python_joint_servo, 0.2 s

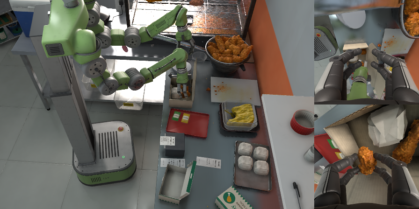R joints -24 17 38 45 111 128 94, 580 -79 68, 10 -37 -92, 51 82 -27, 33, tips 18 -27 146, 18 23 146, -18 22 146, -18 -23 145. L joints -4 17 57 52 132 147 -66, 621 113 238, 19 -20 -96, 94 -25 24, 23, tips 18 19 146, 18 -19 147, -18 -19 146, -18 19 147. Torso joints 668. Base. Camera 225 -1218 1391, 10 63 -77, 99 -16 -1
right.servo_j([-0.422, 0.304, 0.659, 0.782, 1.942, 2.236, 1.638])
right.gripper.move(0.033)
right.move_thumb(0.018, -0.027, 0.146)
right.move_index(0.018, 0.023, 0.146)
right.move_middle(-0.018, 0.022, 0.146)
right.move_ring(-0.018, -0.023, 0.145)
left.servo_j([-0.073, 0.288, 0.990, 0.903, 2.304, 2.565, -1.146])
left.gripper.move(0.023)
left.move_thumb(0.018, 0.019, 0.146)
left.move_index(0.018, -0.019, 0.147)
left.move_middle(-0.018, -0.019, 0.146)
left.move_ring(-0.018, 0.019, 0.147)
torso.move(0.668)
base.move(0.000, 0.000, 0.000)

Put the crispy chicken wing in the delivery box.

right.servo_j([-0.427, 0.353, 0.555, 0.771, 2.009, 2.125, 1.714])
right.gripper.move(0.019)
right.move_thumb(0.018, -0.019, 0.144)
right.move_index(0.018, 0.013, 0.143)
right.move_middle(-0.018, 0.012, 0.143)
right.move_ring(-0.018, -0.013, 0.143)
left.move_index(0.018, -0.020, 0.146)
left.move_middle(-0.018, -0.020, 0.146)
left.move_ring(-0.018, 0.019, 0.146)
